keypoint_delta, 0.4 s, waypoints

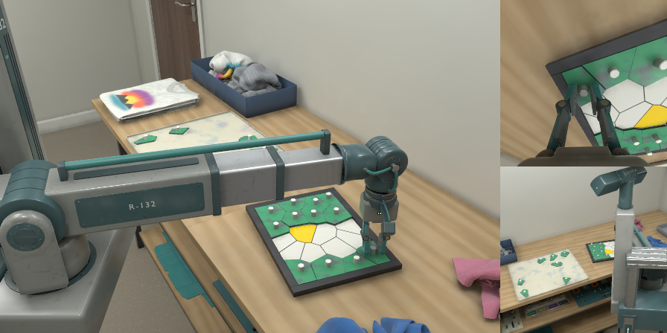R 254 707 849, 0 100 0, -100 0 0, 21. Base. Camera 743, -2 50 87, 100 3 0

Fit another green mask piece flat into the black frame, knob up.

R485473511500499502500499499 B500500500
